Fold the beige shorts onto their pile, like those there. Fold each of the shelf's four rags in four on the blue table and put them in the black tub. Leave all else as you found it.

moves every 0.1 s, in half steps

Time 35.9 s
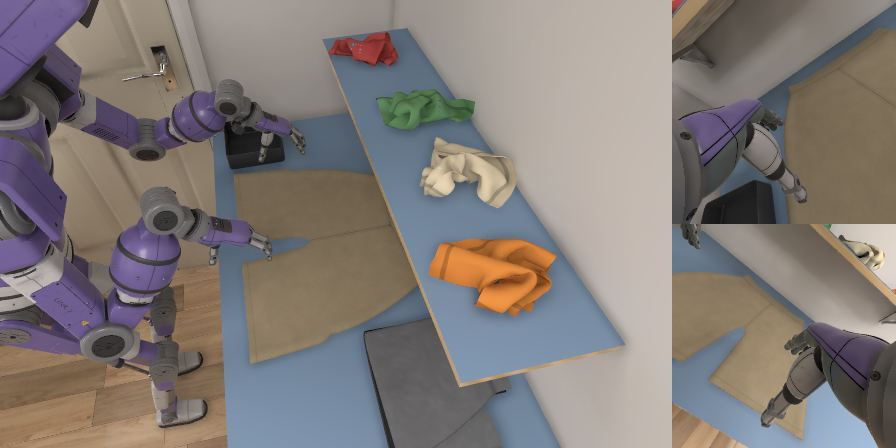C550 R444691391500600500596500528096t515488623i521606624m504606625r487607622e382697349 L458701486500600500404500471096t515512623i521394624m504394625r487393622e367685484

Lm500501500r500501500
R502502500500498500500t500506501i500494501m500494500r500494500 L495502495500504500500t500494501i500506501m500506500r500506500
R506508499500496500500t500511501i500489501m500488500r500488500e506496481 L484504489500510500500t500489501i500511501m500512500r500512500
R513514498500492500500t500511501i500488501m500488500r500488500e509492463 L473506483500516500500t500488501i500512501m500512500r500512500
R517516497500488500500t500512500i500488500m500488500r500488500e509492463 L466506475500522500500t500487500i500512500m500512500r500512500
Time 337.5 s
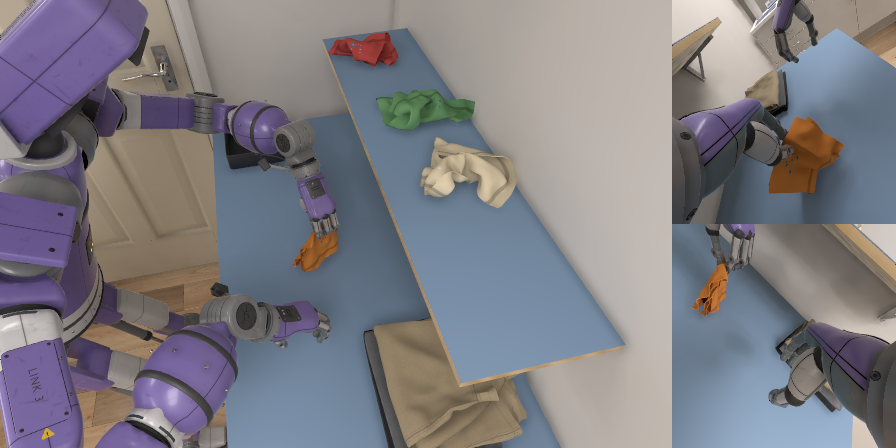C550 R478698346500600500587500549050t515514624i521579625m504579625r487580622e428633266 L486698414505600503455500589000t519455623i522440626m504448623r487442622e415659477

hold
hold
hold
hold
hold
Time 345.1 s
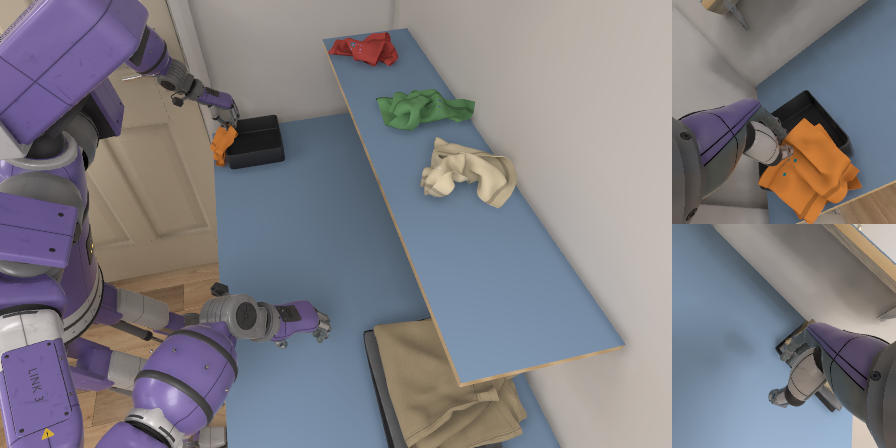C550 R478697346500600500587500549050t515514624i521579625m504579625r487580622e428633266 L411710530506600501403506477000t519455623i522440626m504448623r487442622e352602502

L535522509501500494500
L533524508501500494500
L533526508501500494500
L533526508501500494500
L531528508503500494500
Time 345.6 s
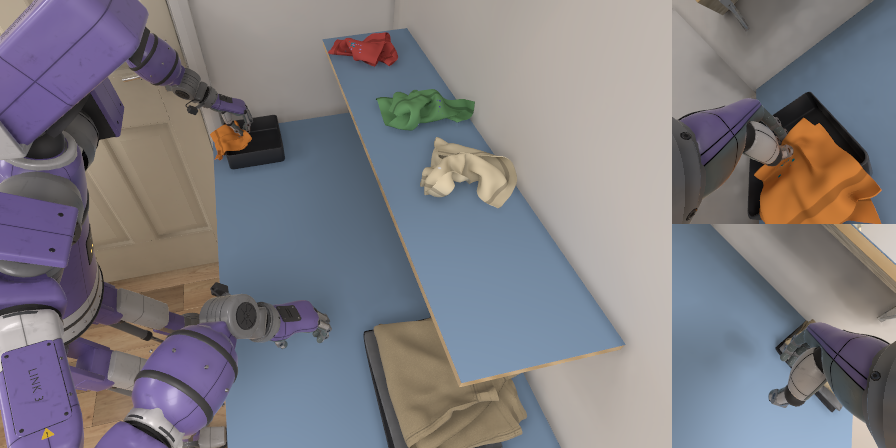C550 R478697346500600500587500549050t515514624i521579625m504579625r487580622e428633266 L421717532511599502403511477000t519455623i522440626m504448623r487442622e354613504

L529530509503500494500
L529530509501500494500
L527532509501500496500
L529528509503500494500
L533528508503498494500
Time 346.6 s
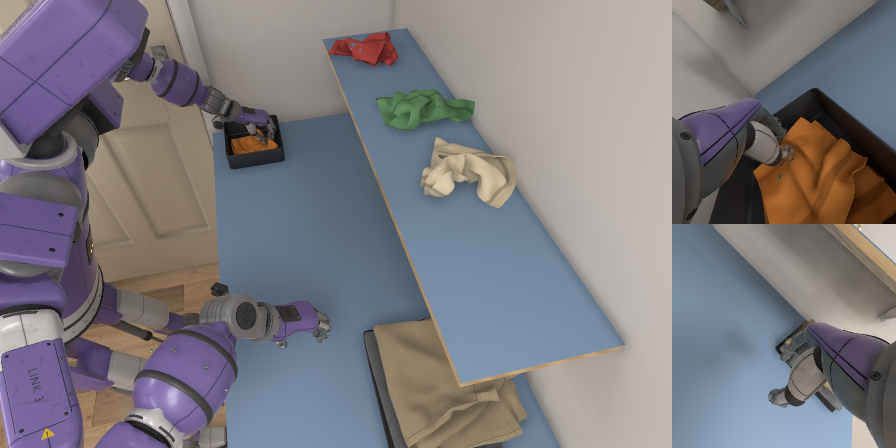C550 R478697346500600500587500549050t515514624i521579625m504579625r487580622e428633266 L438729536520598504405520477000t519455623i522440626m504448623r487442622e359636504

hold
hold
hold
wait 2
Lt496510502i499503499m500494502
L498500500t495518502i499497499m500486502r500494500
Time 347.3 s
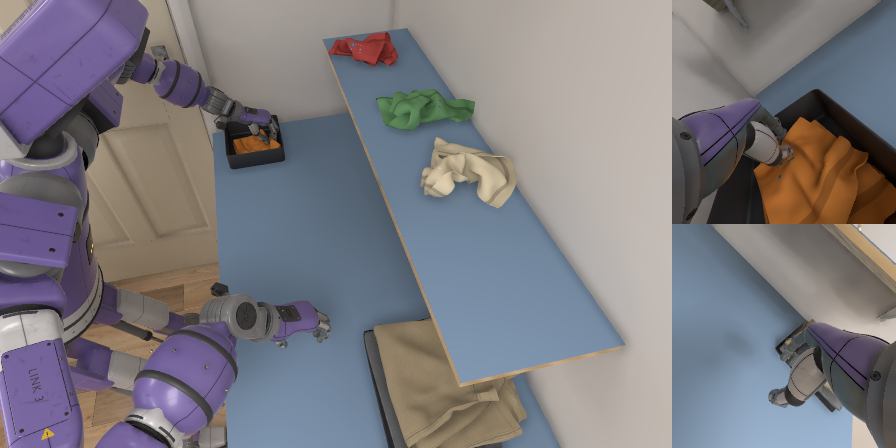C550 R478697346500600500587500549050t515514624i521579625m504579625r487580622e428633266 L439729537520598505405521477000t518456623i522440626m504447624r487442622e360637504

L496500499t495521502i499495499m500484502r500493500
L494498497t497518500m500486501
L496498497t498513500m501491501
L498498500t499509500
Lt500505501m500498500
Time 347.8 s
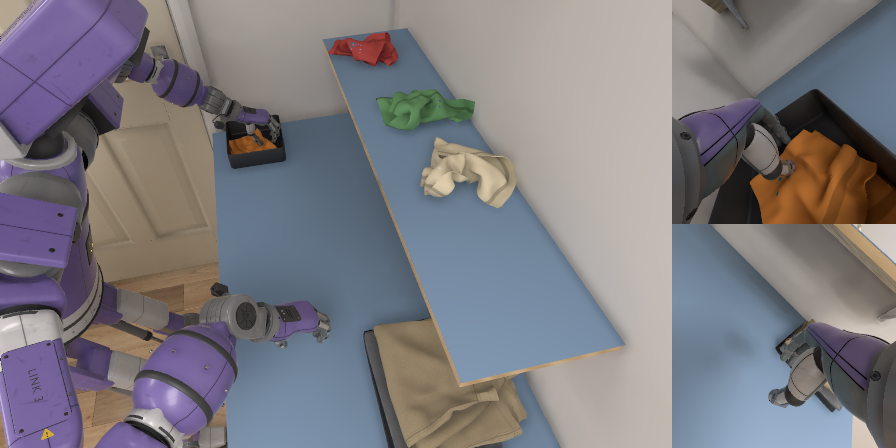C550 R478698346500600500587500549050t515514624i521579625m504579625r487580622e428633266 L438728536520598505405521477030t513477624i521436625m505430626r487435622e359636504

Lt500502501m499500500
Lt501499501m499502500
Lt501498501m500503500
Lt502497501m500504500
L500498498500500502500t502496500m500504499
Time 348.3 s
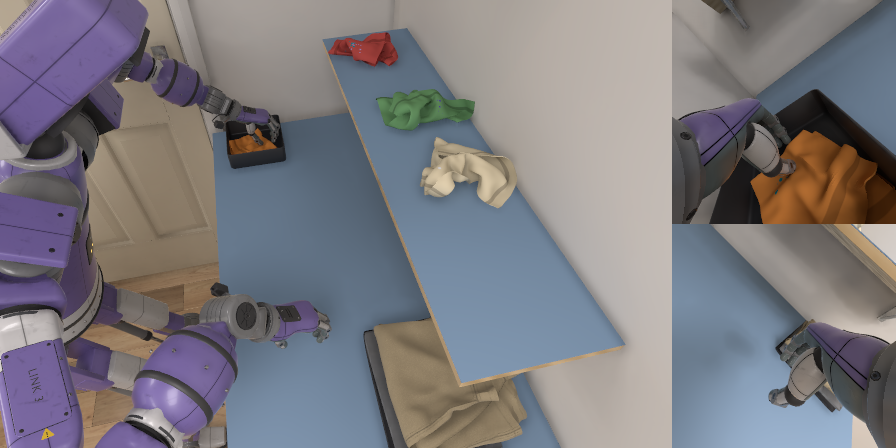C550 R478697346500600500587500549050t515514624i521579625m504579625r487580622e428633266 L438728536520598505405520477026t514476625i521435625m504433626r487435622e359635504

L500492498499500504500t502496500m500503500
L500486500499500506500t501496500
L498480500498500510500t500495499i500502500m500501500r500504500
L496478499498500510500t500498500i500501500r501500500
L496480497496500509500
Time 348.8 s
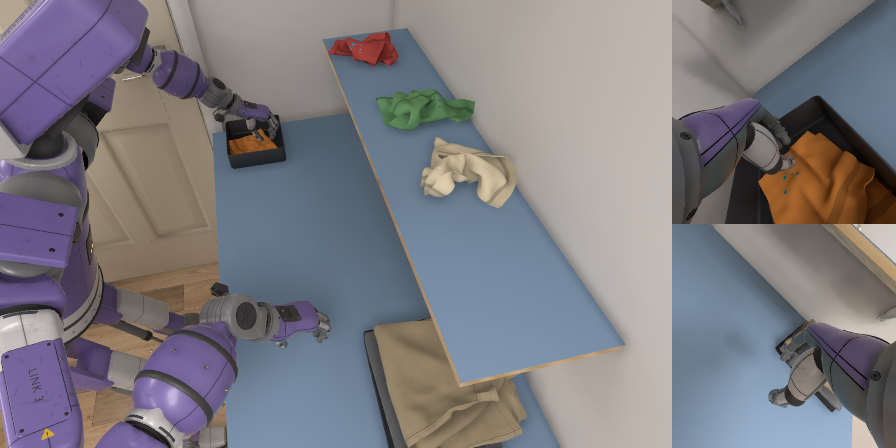C550 R478697346500600500587500549050t515514624i521579625m504579625r487580622e428633266 L437724535513599503404513477019t515470625i521437625m504436625r488437622e360630505

L495482495496500511500i500499500
L495484493495500513500
L493486493497500514500
L491490492498500512500
L493492495498498510500
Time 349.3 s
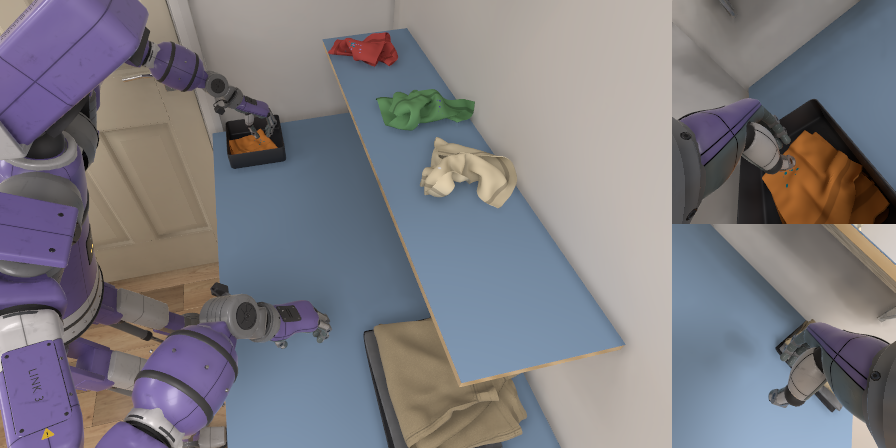C550 R478697346500600500587500549050t515514624i521579625m504579625r487580622e428633266 L435720534502600500403502477020t515471625i521436625m504436625r488435622e358626505

L496496497
L500498498500500502500
hold
L500500500
hold
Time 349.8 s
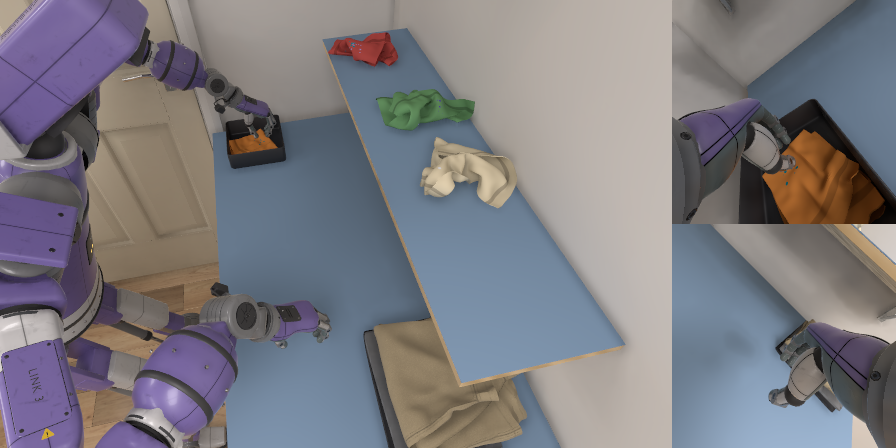C550 R478697346500600500587500549050t515514624i521579625m504579625r487580622e428633266 L435719533500600500403500477020t515471625i521436625m504436625r488435622e358626505

hold
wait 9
Le500500498
Le500502498
Le500502498
Le500502498
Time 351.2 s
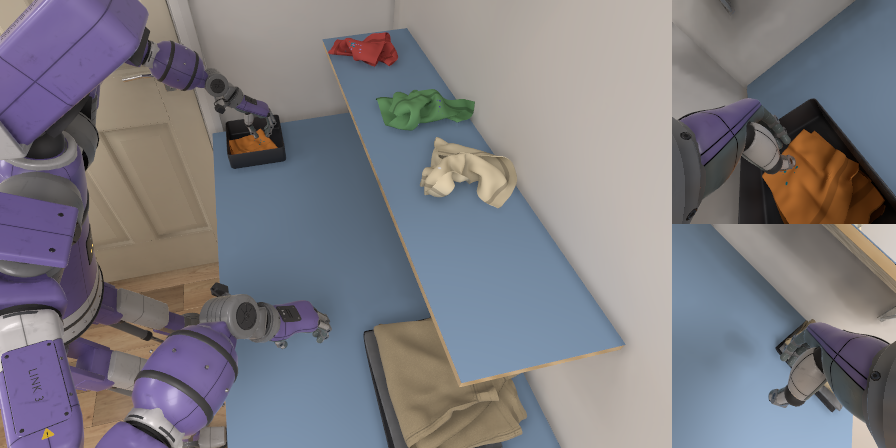C550 R478698346500600500587500549050t515514624i521579625m504579625r487580622e428633266 L435720533500600500403500477020t515471625i521436625m504436625r488435622e358626505

Le498502498
Re502494500 Le498502500
Le500502498
Le500500498
Le500502498
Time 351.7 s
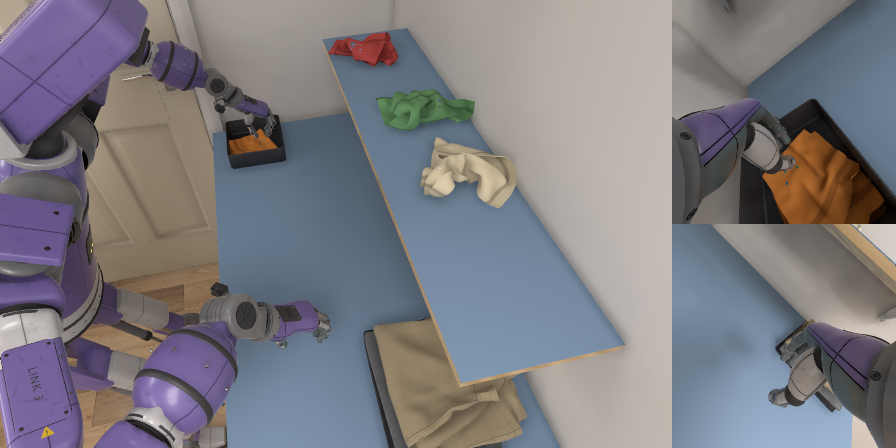C550 R478697346500600500587500549050t515514624i521579625m504579625r487580622e428632266 L435719533500600500403500477020t515471625i521436625m504436625r488435622e358626505

Le498502498
Le498504498
Le498502498
Le475536491
Le468548488
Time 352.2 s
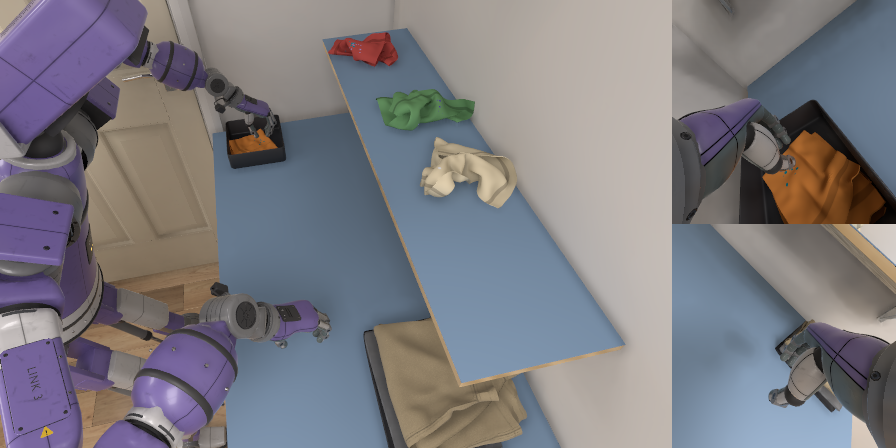C550 R478697346500600500587500549050t515514624i521579625m504579625r487580622e428631266 L436719533500600500403501477020t515471625i521436625m504436625r488435622e358627505

Le458558484
Lt500497499i500501500m500501500r500503499e453562481
L475492516502494502500t500494499i500505500m500505500r500506499
L473490511501494506500e469516490
L488492490498498512500i500505500m500504500e485526491
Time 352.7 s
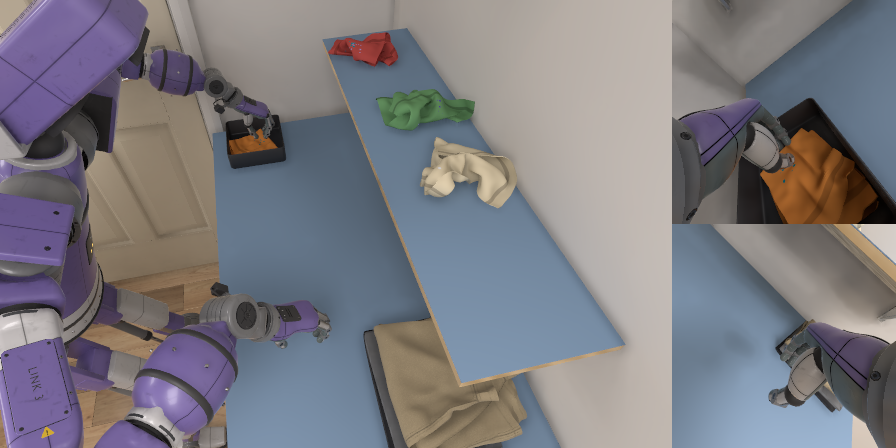C550 R478697346500600500587500549050t515514624i521579625m504579625r487580622e428632266 L434720532498600499403498477011t515466624i521439625m504440625r488440621e351636502

L495494475497500516500t500494498i500503499m500501499e475582469
L489496472497500518500t500501500i500501500m500501500e479606458
L485498473494500521500t500498499i500502499e501588464
L485502471493500525500t501491497i500507498m500504499e518570471
L487504469495500528500t502481493i499511496m500506498e529558475
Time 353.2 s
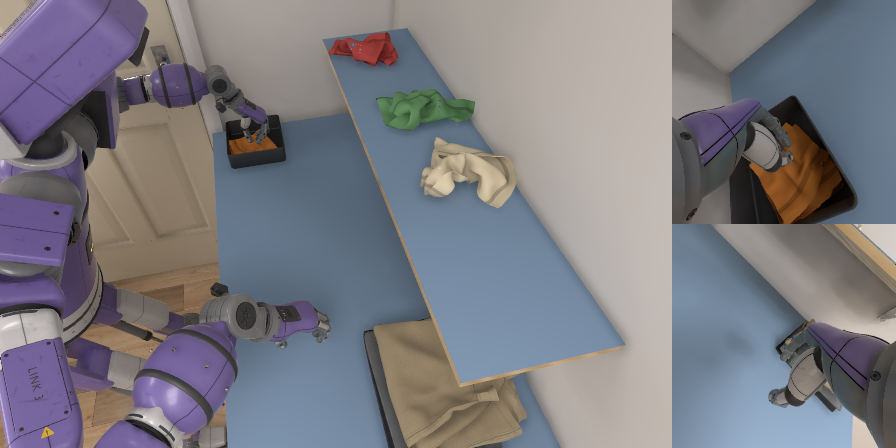C550 R478698346500600500587500549050t515514624i521579625m504579625r487580622e428632266 L430719525480598495405479477003t515461622i521444624m504442625r488441621e349658493

L491514474494500529500t502485494e536542482
L492524478493500527500t499508503i500495502m500497501e538528491
L493528484494502519500t500510504e529528487
L494528491498502510500e518530481
L497526493e509524483
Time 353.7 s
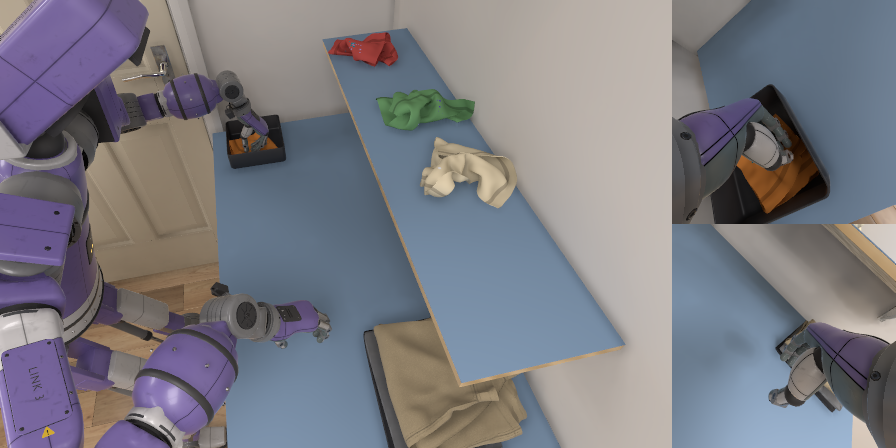C550 R479697346500600500587500549050t515514624i521579625m504579625r487580622e428632266 L427725519461592491411460479006t515464624i521442625m504442625r488441621e357668489

L498520498
L498512500500500500500
hold
hold
L494500499
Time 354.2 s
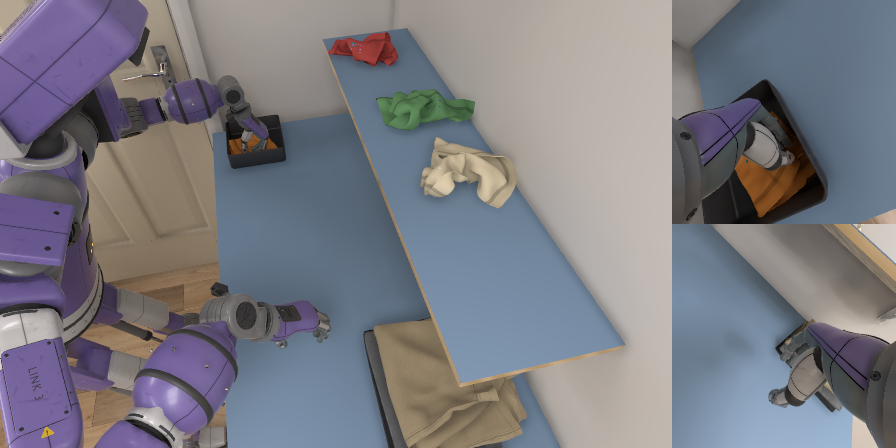C550 R478697346500600500587500549050t515514624i521579625m504579625r487580622e428632266 L426727519460591491411459479008t515465624i521442625m504442625r488441621e357669488

L489500496
L485500495
L485500495
L484502497
L486500497
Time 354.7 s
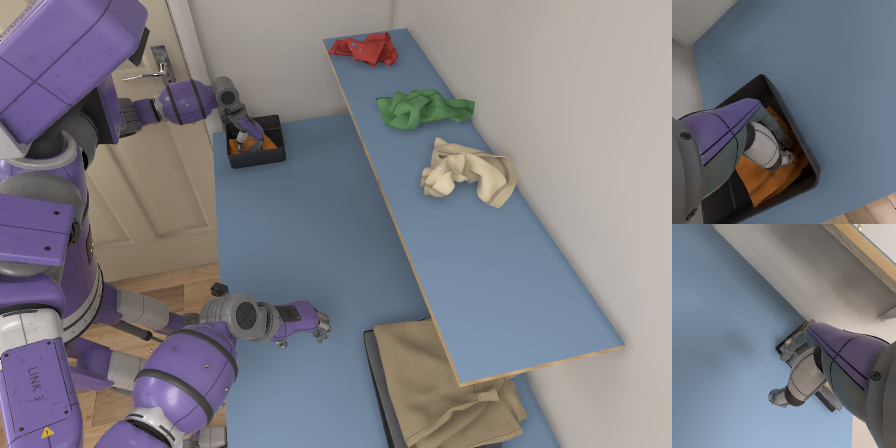C550 R478697346500600500587500549050t515514624i521579625m504579625r487580622e428632266 L422727518461591491411460478008t515465624i521442625m504442625r488441621e353669487

L487500495
L487500495e490510488
L490502498
hold
L500500500
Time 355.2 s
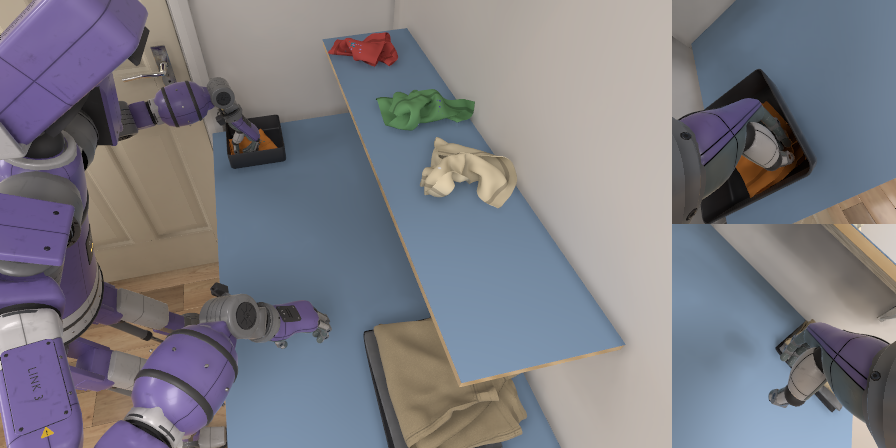C550 R478698346500600500587500549050t515514624i521579625m504579625r487580622e428632266 L420728517461591491411460479008t515465624i521442625m504442625r488441621e351670485

hold
L500498500
L500490500
L502478500
L504464501501500496500e500502498
L506454501501502492500e498512489
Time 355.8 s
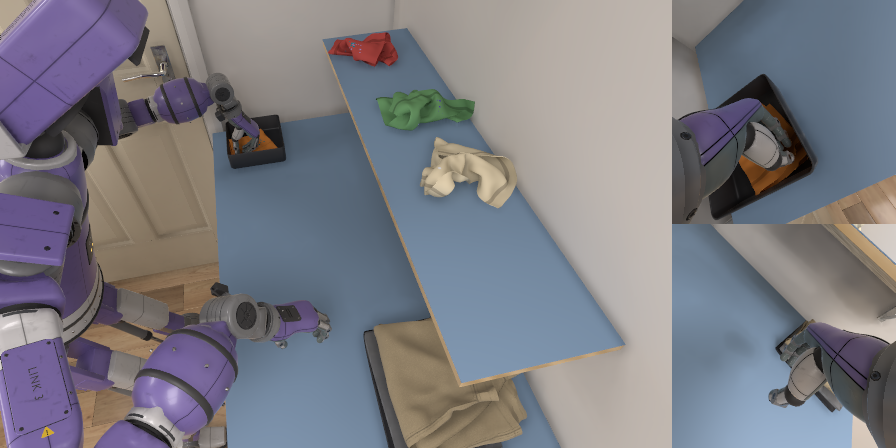C550 R478697346500600500587500549050t515514624i521579625m504579625r487580622e428632266 L420723517462592491411461478008t515465624i521442625m504442625r488441621e351670485

L509450498503502486500e492510488
L515448495504504480500e485506491
L518446491504506478500
L519450485504508478500
L520452479504510480500
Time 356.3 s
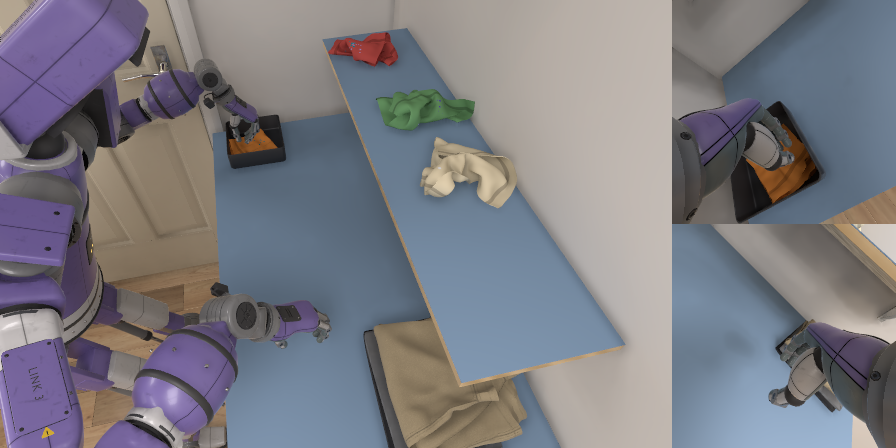C550 R478697346500600500587500549050t515514624i521579625m504579625r487580622e428632266 L425709515478597496404478482008t515465624i521442625m504442625r488441621e348672483

L521454473503510482500
L520462471501510484500
L518466471501508484500
L515474474502506488500
L510484481501506492500
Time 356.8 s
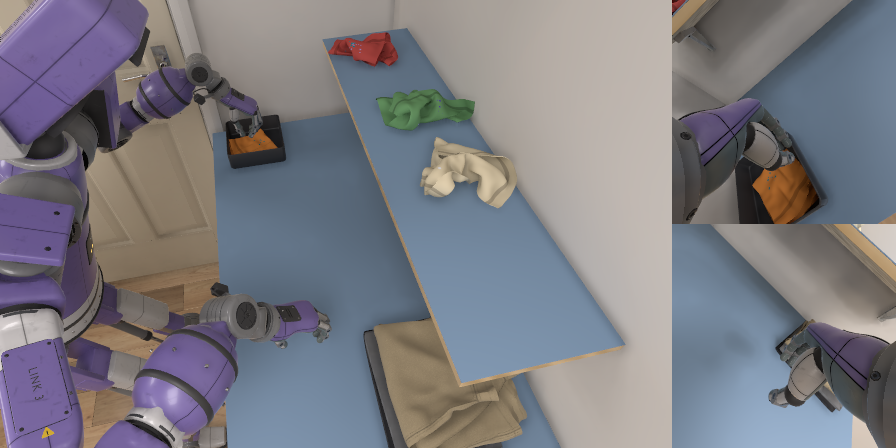C550 R478697346500600500587500549050t515514624i521579625m504579625r487580622e428632266 L430699508493600500401493489008t515465624i521442625m504442625r488441621e346674480

L506492491
hold
L500500500
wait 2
L500500498498500498500
L505498493499504496500
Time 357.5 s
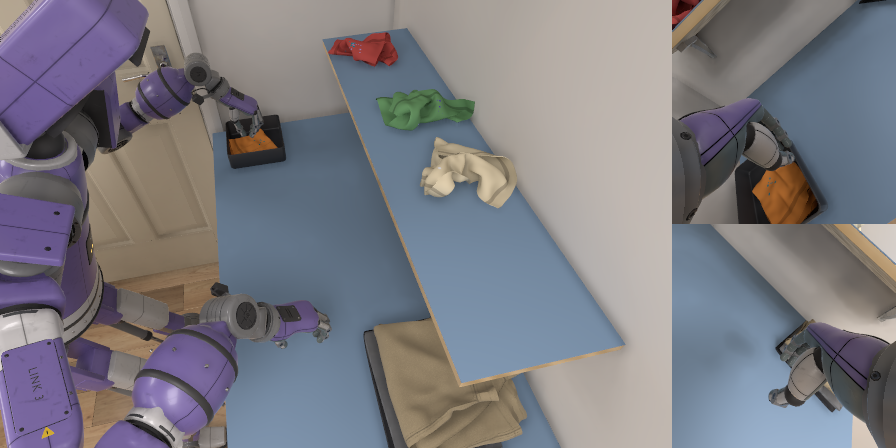C550 R478697346500600500587500549050t515514624i521579625m504579625r487580622e428632266 L431698507495600499401495491008t515465624i521442625m504442625r488441621e346674480

L511498486499510494500
L514496480496514491500e498496500
L517492473494518487500e494494501
L520488467495522483500e494498499
L526486458494526479500e494502497
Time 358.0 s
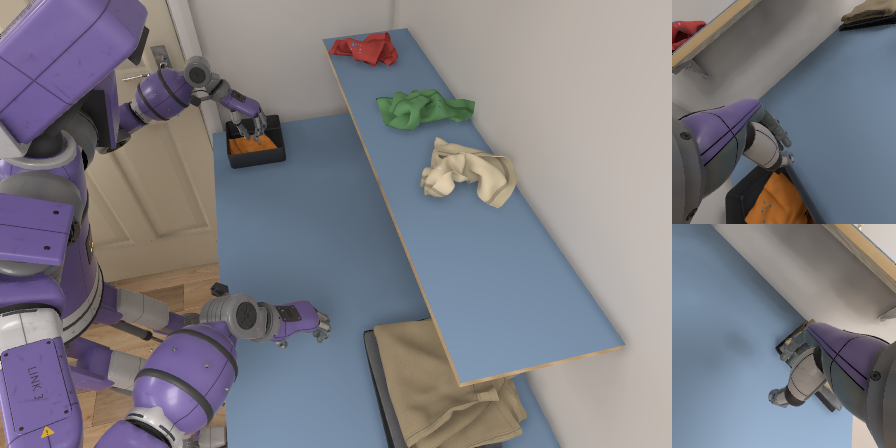C550 R478698346500600500587500549050t515514624i521579625m504579625r487580622e428632266 L436696500505600496400505506008t515465624i521442625m504442625r488441621e346674480

L529480455491528474500e494500497
L530474451490530468500e493500497
L528468446491528464500e491502496
L529460444489528461500e493502497
L528450448488524457500e493500495
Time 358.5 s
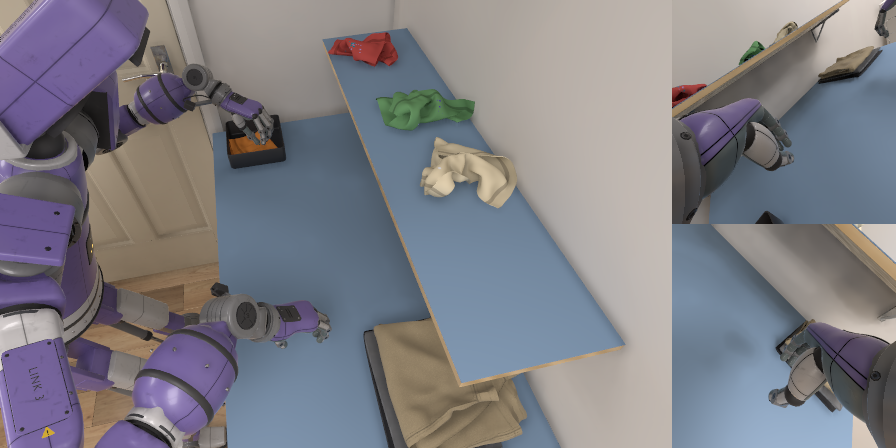C550 R478698346500600500587500549050t515514624i521579625m504579625r487580622e428632266 L445687486532593483412536530008t515465624i521442625m504442625r488441621e344674479

L527442452486520453500e491500494
L525438456485516450500e491502494
L523432466483510450500e491502494
L520428477479502449500e491500494
L518428491479494451500e489500492
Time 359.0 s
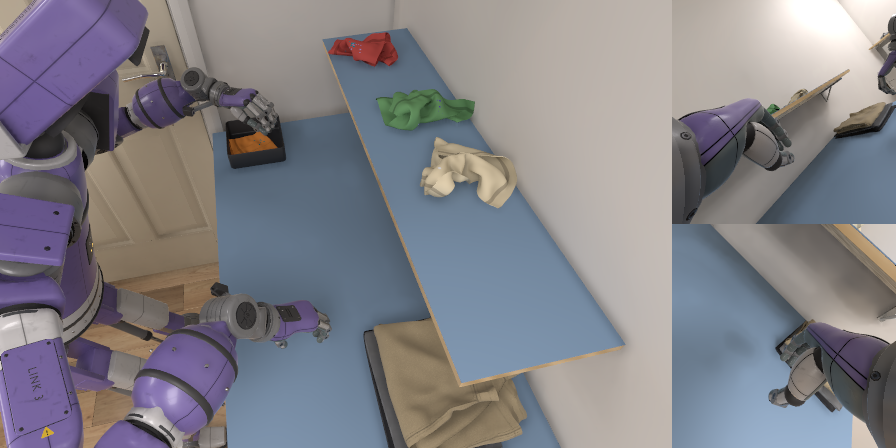C550 R478697346500600500587500549050t515514624i521579625m504579625r487580622e428632266 L453668475567566465442575531008t515465625i521442626m504442625r488441621e341674478

L515432507478486455500e489502492
L512438521475478459500e487502492
L510450534474472467500e487502492
L510464547474468477500e489500492
L508482554472466487500e489500492
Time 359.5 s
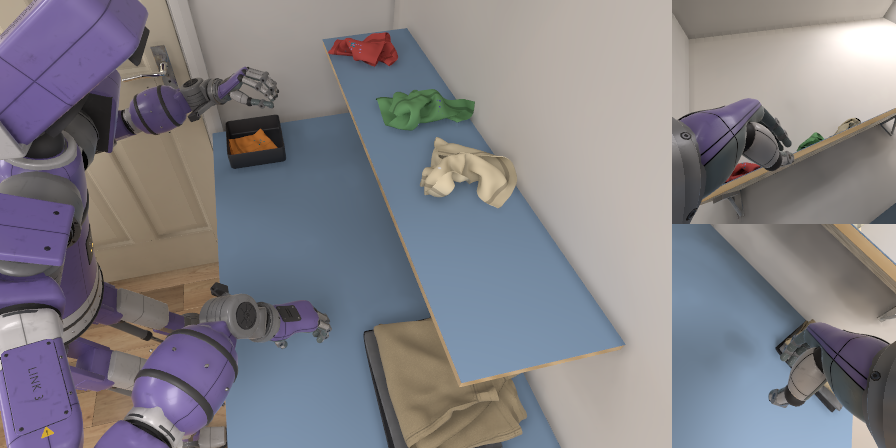C550 R478697346500600500587500549050t515514624i521579625m504579625r487580622e428632266 L457652482591532472467594502008t515465625i521442626m504442625r488441621e338673476

L509502559471464494500e489500492
L513516563466462506500e493500497
L515528564464466518500e498500500
L514544554463472526500e502500502
L511558539462478531500e502498502
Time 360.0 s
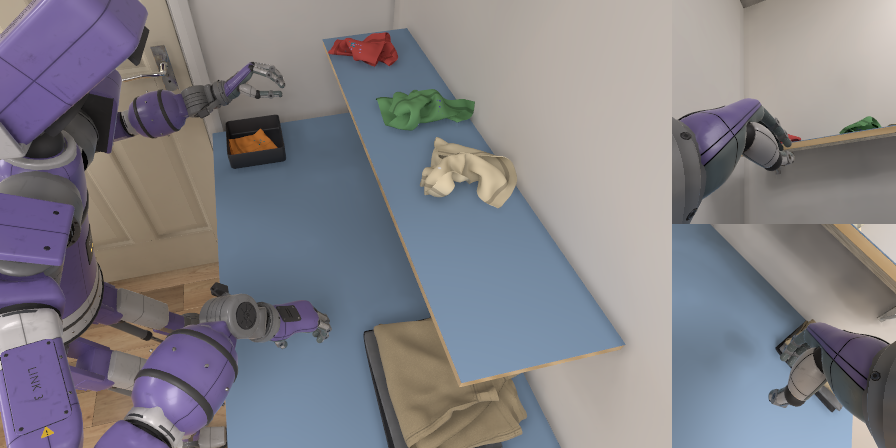C550 R478697346500600500587500549050t515514624i521579625m504579625r487580622e428632266 L460658499593536492464585463008t515465625i521442626m504442625r488441621e337673476

L507570516464486538500e502498502
L505580495466496542500e502498502
L498578477468504541500e504500503
L493576460470514541500e501498504
L488568445472520540500e501496504
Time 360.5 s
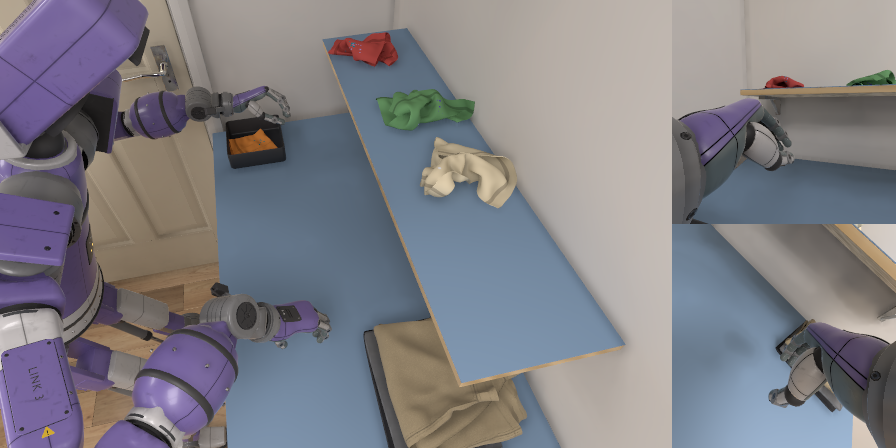C550 R478698346500600500587500549050t515514624i521579625m504579625r487580622e428632266 L460680495574563477438551441008t515465625i521442626m504442625r488441621e337672477

L482558434475526538500e501496506
L477548429477530534500e501496506
L473536428478532529500e501496506
L469526425479534525500e501494506
L467518429480534519500e501496504
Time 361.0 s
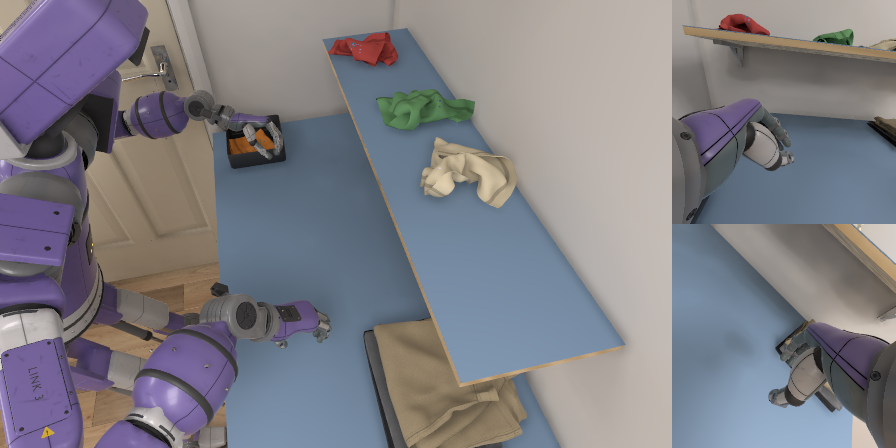C550 R478697346500600500587500549050t515514624i521579625m504579625r487580622e428632266 L452692475542573446412516455008t515465625i521442626m504442625r488441621e337671478

L467508437483534515500e501496504
L468502443483532513500e503496505
L471498450486528510500e503496505
L475496459487524506500e501498504
L480494468489520504500e502500502
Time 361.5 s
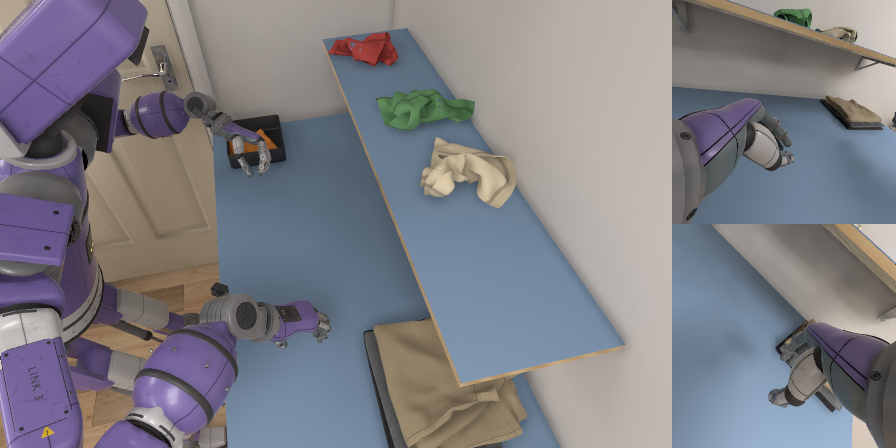C550 R478698346500600500587500549050t515514624i521579625m504579625r487580622e428632266 L443693459517567428402502480008t515465625i521442626m504442625r488441621e338671479

L484494477493514503500
L489496484496510501500
hold
L498500500
L500500500
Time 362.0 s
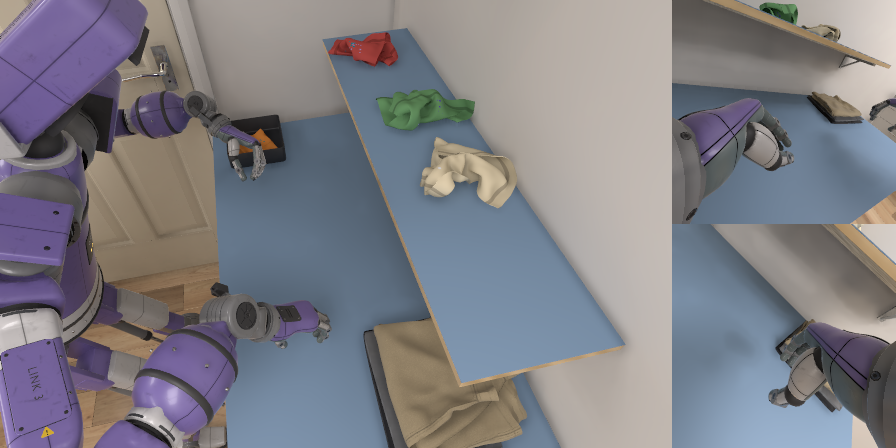C550 R478697346500600500587500549050t515514624i521579625m504579625r487580622e428632266 L440692455510565424401500487008t515465625i521442626m504442625r488441621e338671479

hold
hold
R504484501500502498500t500505500i500496500m500495500r500495500
R510464502i500495500
R515444505503504496500t500505500i500495500m500495500r500495500
R519432506503506494500t500501500i500500501m500499500r500497500
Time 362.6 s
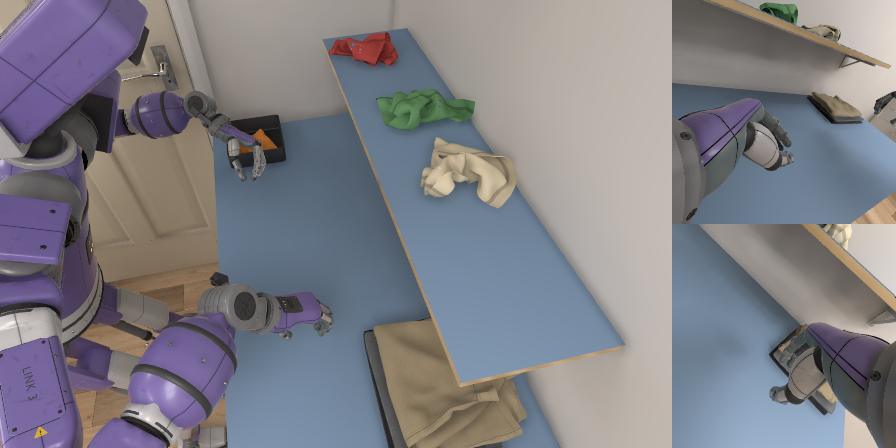C550 R481688347503600501588497547040t515519624i521574625m504574625r487574622e428630266 L440692455510565424401500487008t515465625i521442626m504442625r488441621e338671479

R525420507503506494500t500509498i500495499m500497499
R529414509503506494500t500501500i500498500m500498500
R531416510503506494500t500506499i500495499m500497499
R532414512503506494500t501514497i500491498m500495499
R530416514501504494500t500499500i500501500m500501500
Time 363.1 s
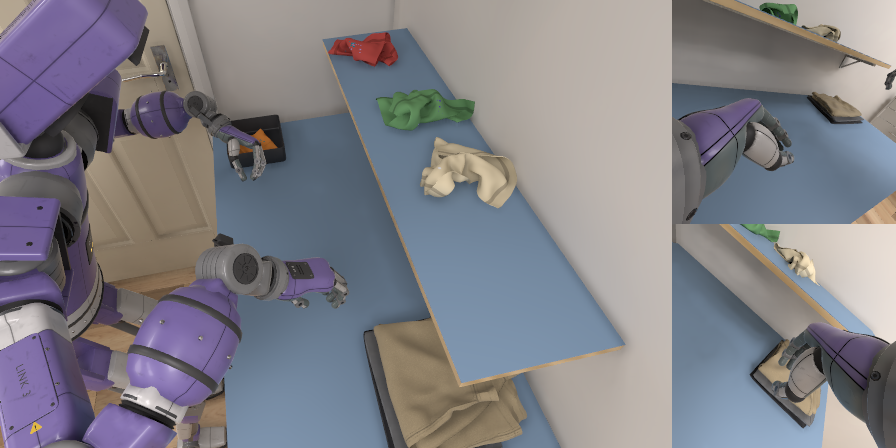C550 R489665350508600504590491542022t516530622i521566624m504569624r487573622e432626268 L440692455510565424401500487008t515465625i521442626m504442625r488441621e338671479

R529416518501506494500t500494501i500504501m500502501
R530418522501506496500e540480526
R534418527503506496500
R539424532503506496500
R544428535501506496500
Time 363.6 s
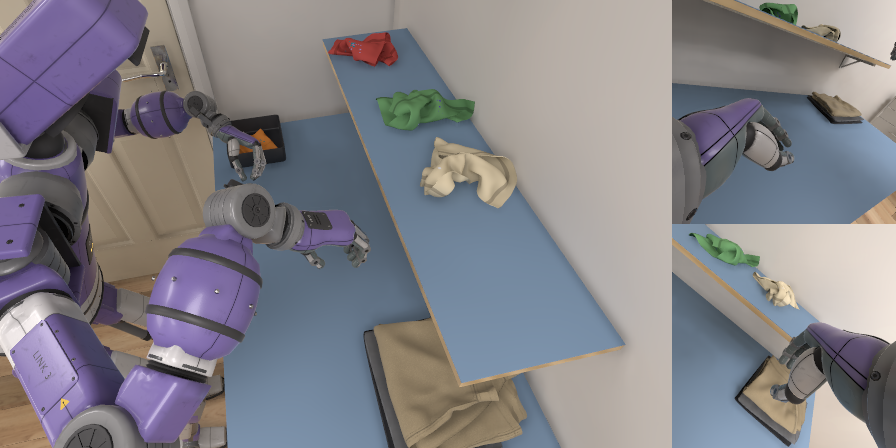C550 R499643357512599505592487536036t515521624i521572625m504572625r487573622e444622276 L440692455510565424401500487008t515465625i521442626m504442625r488441621e338671479

R554438539501506496500
R562448540501506496500
R567456543501506496500
R571462544501506496500e542480561
R570472541501504496500e536480560
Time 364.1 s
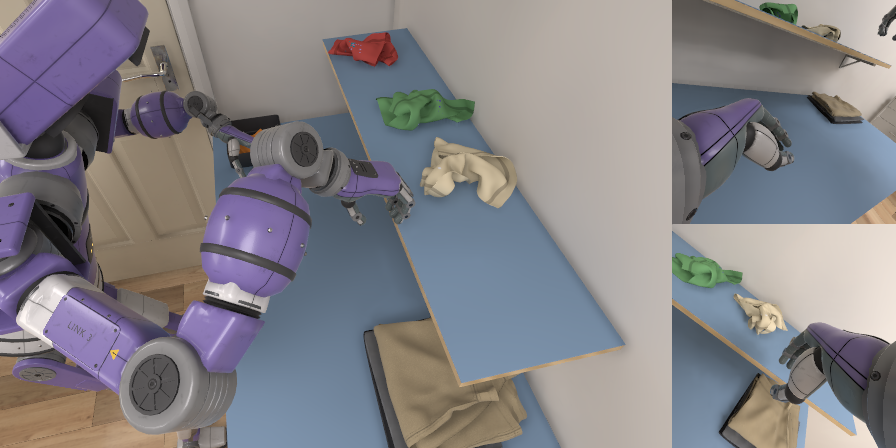C550 R517630368514599505594485531036t515521624i521572625m504572625r487573622e457617293 L440692455510565424401500487008t515465625i521442626m504442625r488441621e338671479

R562480538501504496500e529486554
R553486532501504496500
R540492524
R522498512
hold
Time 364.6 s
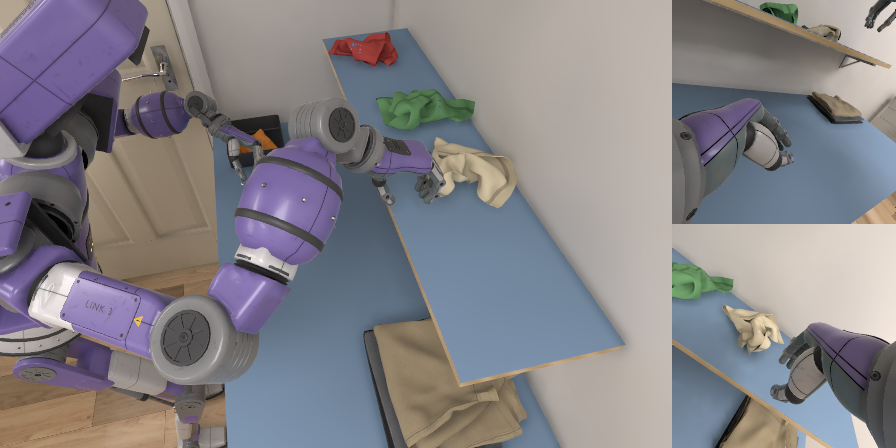C550 R527628374516599505594484530036t515521624i521572625m504572625r487573622e463614304 L440692455510565424401500487008t515465625i521442626m504442625r488441621e338671479

hold
hold
hold
Rt500497501i500505501m500496498r500499499
Rt499487502i498516502m500483487r501487493
Rt500475501i496526500m501473469r502470475
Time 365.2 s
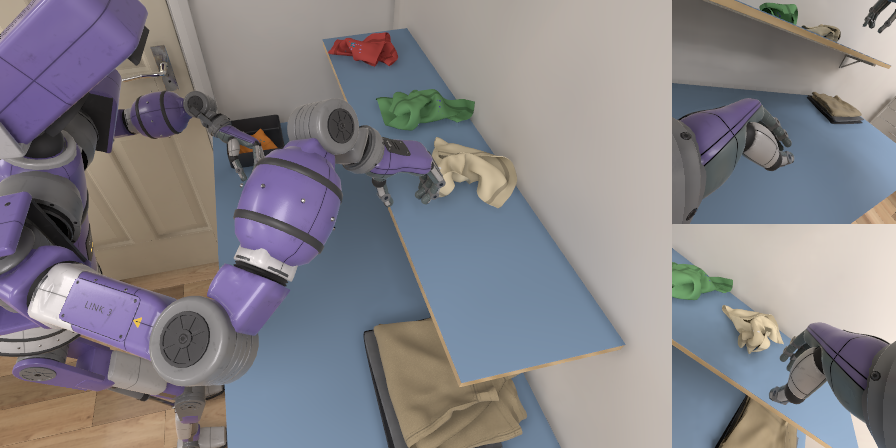C550 R527628374516599505594483530043t515513626i520583627m504560617r488564617e463614304 L440692455510565424401500487008t515465625i521442626m504442625r488441621e338671479

Rt500472498i495526497m502477460r502469456
Rt500479497i496517496m502489467r502483459
Rm501497483r501497472
Rt500496499m500499493
Ri500501500m500500495r500500494
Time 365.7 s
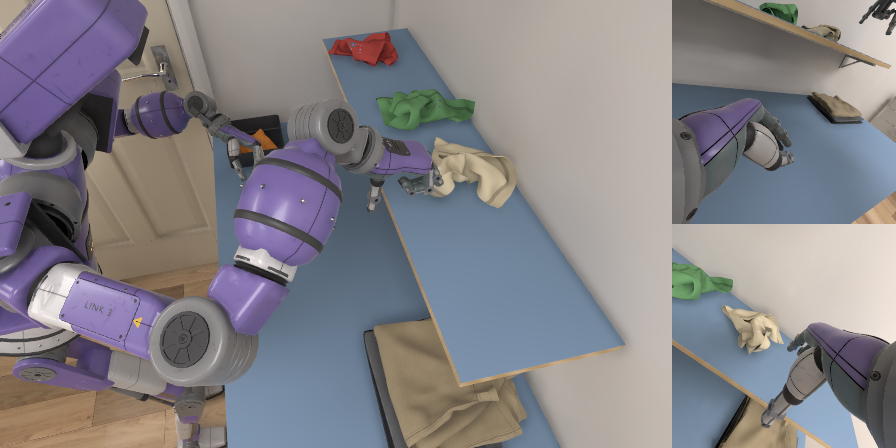C550 R527628374516599505594483530071t515488623i515605623m506543577r490540568e463614303 L440692455510565424401500487008t515465625i521442626m504442625r488441621e338671479

hold
Rm500501498
Rt500502501i500492502
R503498505500498500500t500507502i500488502
R508494512500496500500t500512501i500489501
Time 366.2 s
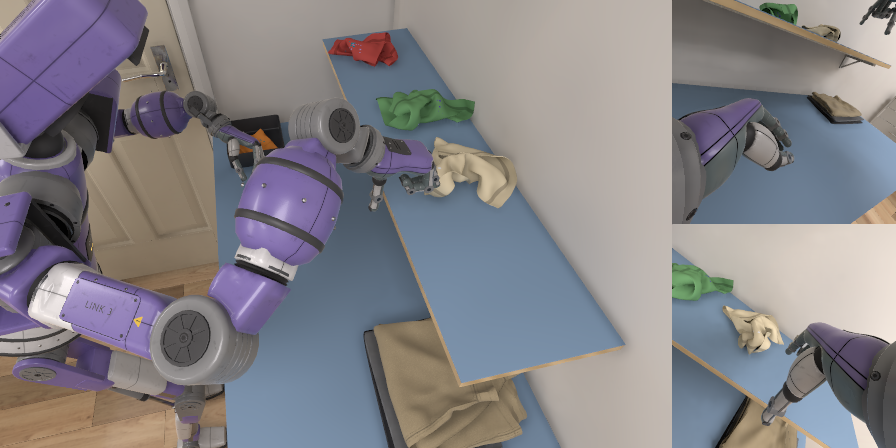C550 R528627375516599505594483530063t515492624i515596626m506544574r490540566e463614304 L440692455510565424401500487008t515465625i521442626m504442625r488441621e338671479

R512492521500492500500t500513501i499489500
R515492527500490500500i500489500
R518492532500488498500i500488500
R520492532500488498500t500504498i500489500
R520494532500486500500t500508499i500489500
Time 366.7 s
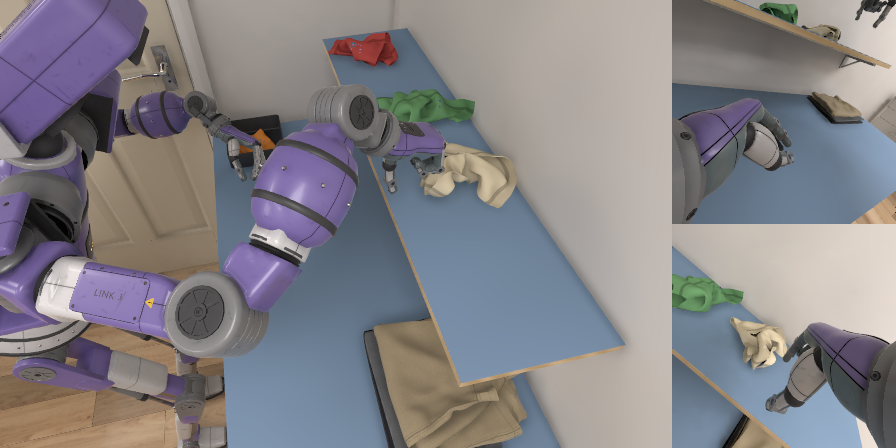C550 R532625383516599507590483540041t515505624i515579626m506544574r490540566e465613311 L440692455510565424401500487008t515465625i521442626m504442625r488441621e338671479

R520496534500486500500t500510500i500488500
R520498536500486500500t500512500i500495500
R520498536500486498500t500511500i500494500
R520498534502486498500t500510500
R520498534502488500500t500502500i500498500
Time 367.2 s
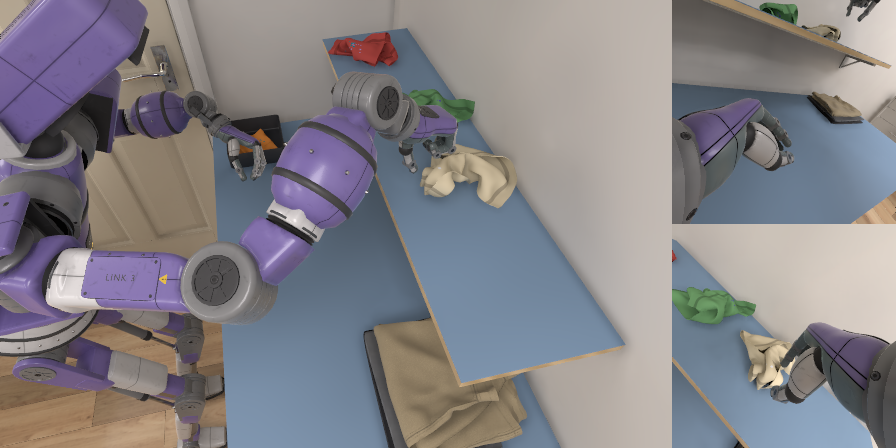C550 R538624392515598509584483552020t515521624i515569626m506544574r490540566e468612321 L440692455510565424401500487008t515465625i521442626m504442625r488441621e338671479

R520502534500488500500t501508498i501488497m500500499r500500499
R520504536500486498500t500501500i500499500m500500501r500501500
R520506534500486498500t500504500m500500501r500501500
R520508534500486500500t500505500i500498500m500501500r500500499
R518508534500488500500t501517496i502484495m500500497r500500497
